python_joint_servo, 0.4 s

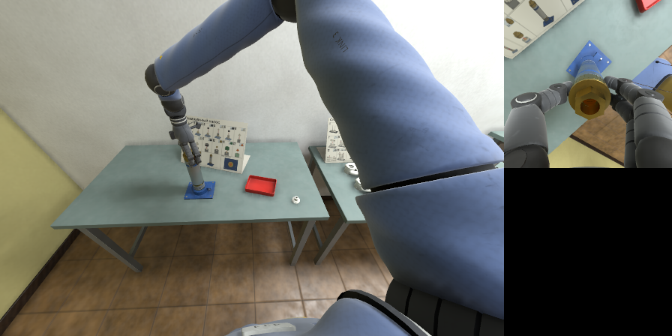R joints 122 4 -129 90 -54 32 -28, 810 77 225, 0 0 -100, -92 -39 0, 48, tips 0 -35 176, 15 36 178, -15 35 178. Torso joints 643. Base. Head -16 41. Camera 139 -26 707, 72 -21 -66, -28 -96 0
arm.servo_j([2.129, 0.067, -2.249, 1.566, -0.943, 0.553, -0.487])
arm.gripper.move(0.048)
arm.move_thumb(0.000, -0.035, 0.176)
arm.move_index(0.015, 0.036, 0.178)
arm.move_middle(-0.015, 0.035, 0.178)
torso.move(0.643)
base.move(0.000, 0.000, 0.000)
head.move(-0.281, 0.716)

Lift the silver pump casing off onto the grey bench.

arm.servo_j([2.209, 0.007, -2.386, 1.596, -0.752, 0.613, -1.261])
arm.gripper.move(0.034)
arm.move_thumb(0.000, -0.002, 0.163)
arm.move_index(0.015, 0.010, 0.171)
arm.move_middle(-0.015, 0.007, 0.169)
head.move(-0.278, 0.717)
